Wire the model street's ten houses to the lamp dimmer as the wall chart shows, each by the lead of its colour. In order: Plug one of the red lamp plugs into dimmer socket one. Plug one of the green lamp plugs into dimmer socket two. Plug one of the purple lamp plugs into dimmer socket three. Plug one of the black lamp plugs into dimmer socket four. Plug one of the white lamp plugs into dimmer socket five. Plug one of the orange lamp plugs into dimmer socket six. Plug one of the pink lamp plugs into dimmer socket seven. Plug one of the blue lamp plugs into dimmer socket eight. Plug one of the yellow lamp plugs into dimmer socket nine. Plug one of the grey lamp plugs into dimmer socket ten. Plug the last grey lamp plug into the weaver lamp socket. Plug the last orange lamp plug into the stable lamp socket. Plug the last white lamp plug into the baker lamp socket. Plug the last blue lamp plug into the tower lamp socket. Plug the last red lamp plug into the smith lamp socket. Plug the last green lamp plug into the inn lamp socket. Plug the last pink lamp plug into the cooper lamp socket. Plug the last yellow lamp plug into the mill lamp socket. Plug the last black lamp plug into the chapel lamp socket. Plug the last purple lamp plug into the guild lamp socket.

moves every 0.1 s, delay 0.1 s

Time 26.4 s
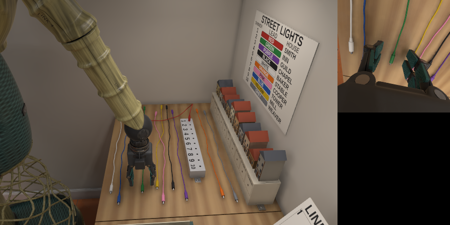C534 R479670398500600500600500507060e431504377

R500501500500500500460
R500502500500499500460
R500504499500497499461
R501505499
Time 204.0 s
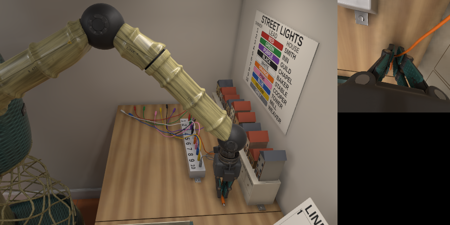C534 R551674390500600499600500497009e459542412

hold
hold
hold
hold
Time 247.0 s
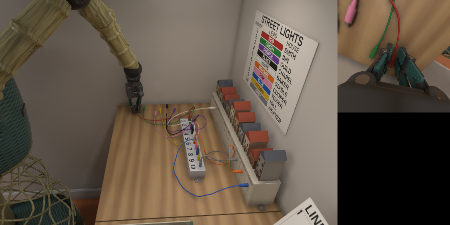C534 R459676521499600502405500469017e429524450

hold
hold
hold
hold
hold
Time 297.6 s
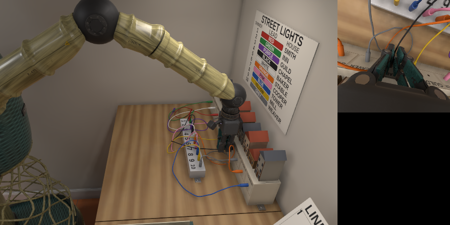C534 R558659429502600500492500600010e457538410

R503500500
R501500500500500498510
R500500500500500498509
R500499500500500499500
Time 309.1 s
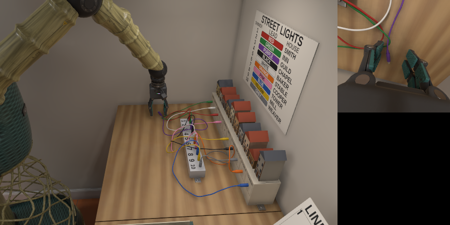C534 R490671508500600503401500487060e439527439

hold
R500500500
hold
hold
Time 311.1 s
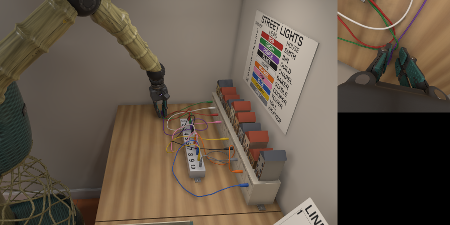C534 R494674510511599503406512469021e437528443

R500505501
R499499500
hold
hold
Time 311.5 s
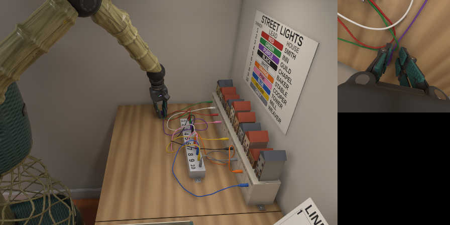C534 R494674510511599504406512469021e437528443

hold
hold
hold
hold
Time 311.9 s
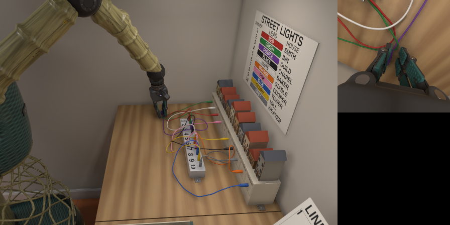C534 R494674510511599503406512469021e437528443

R499500500500500500479
hold
hold
hold
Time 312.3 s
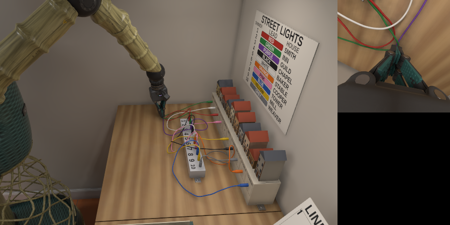C534 R494674510511599504406512469000e437528443

hold
hold
R501492501500500502500
R502485502500500504540
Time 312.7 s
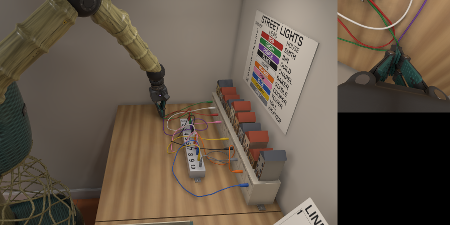C534 R494673510510599503405510469000e438528442

R504483503500500507540
R504486504499500510540
R503492503499500507540
R501497501500500503530
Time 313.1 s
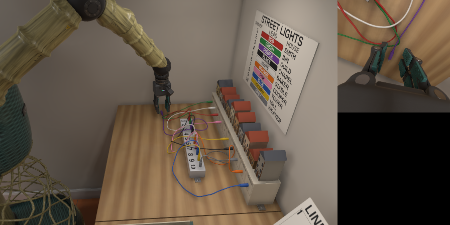C534 R496667511499600502405500469054e443530436

hold
hold
hold
hold
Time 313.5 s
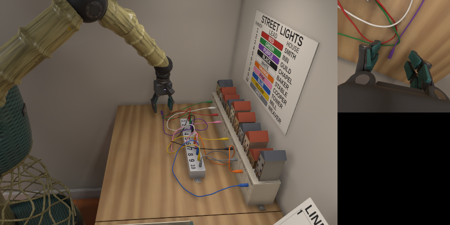C534 R495667511498600503405499469071e443530435

hold
hold
hold
hold
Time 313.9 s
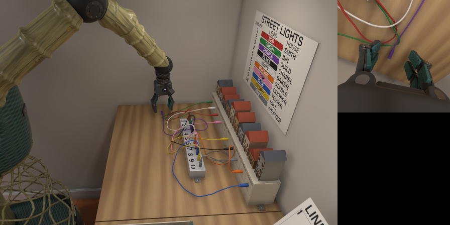C534 R495667511498600503405499469071e443530435

hold
hold
R499502505499502499460
R498505510499504499460
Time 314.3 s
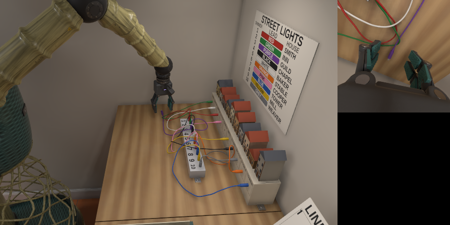C534 R495667512499600502404500471068e443530436

R497508516498507499460
R497511518498509499474
R498511514499507499500
R499507507
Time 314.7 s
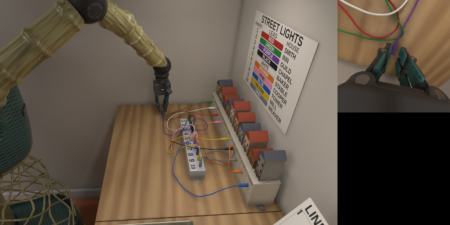C534 R494671519500600500402500481022e440534445

R500503502500501500500
hold
hold
hold
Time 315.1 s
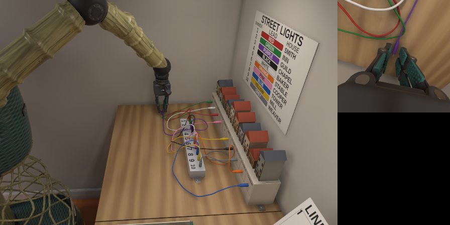C534 R494672519500600500402500482022e441535446

hold
R499501499
R498503500
R499504500
R500505500
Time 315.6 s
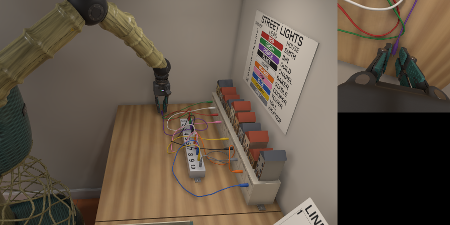C534 R494673519500600500402500482022e441535447

R500506500
R499506500
R500505500
R500505500
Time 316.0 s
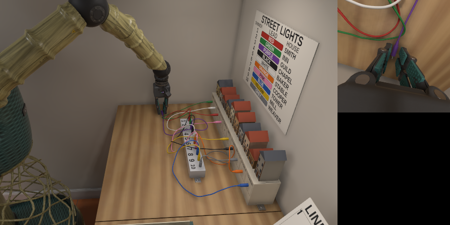C534 R494676519500600500402500482022e441536447

R500505500
R500500500
hold
hold
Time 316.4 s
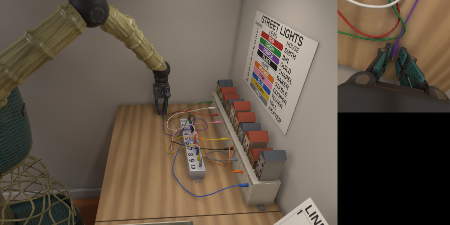C534 R494676519500600500402500482022e441536447

hold
hold
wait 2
R500499500500500500490
R500499500500500500490
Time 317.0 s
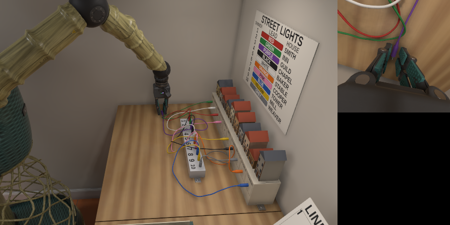C534 R494676519500600500402500482022e441536447

R500500500500500500482
hold
hold
hold
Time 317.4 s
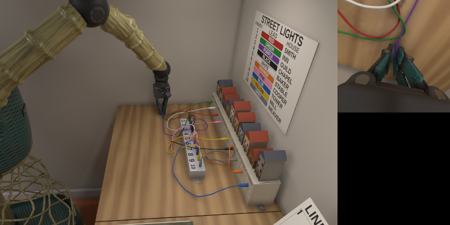C534 R494676519500600500402500482010e441536447

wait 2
R497497501500497500500
R492493501500494500500
R486492501500488500500
R479493501500482500500
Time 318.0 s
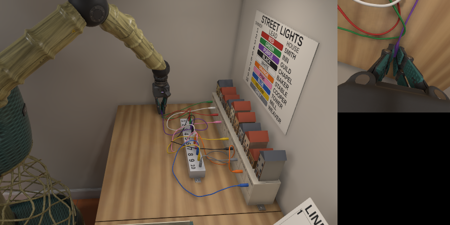C534 R492674519500600500403501475010e440534446

R474496502500477501500
R472499502500474501500
R474502502500477500500
R480505502500483500500
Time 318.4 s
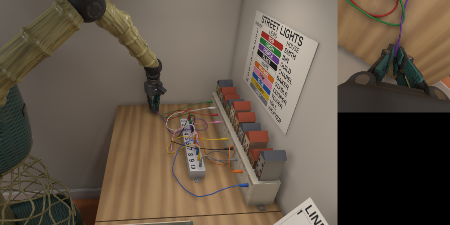C534 R481673520500600500418500443010e440531443

R486506502500489501500
R492507501500494501500
R496504500
hold
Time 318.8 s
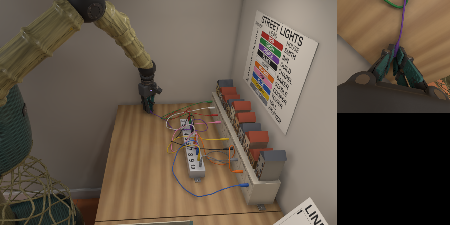C534 R475676521499600500427499432010e440532443

hold
hold
R501500499500500499500
R501500499500500499510
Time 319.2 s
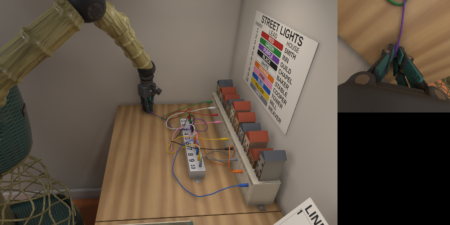C534 R475676521499600500427500432010e440532443

hold
hold
hold
R500499500
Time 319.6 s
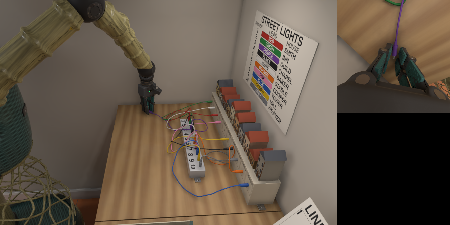C534 R476676521500600500427500432020e440532443

R500496499
R502492498
R507489492501500500500
R512489487502500501540
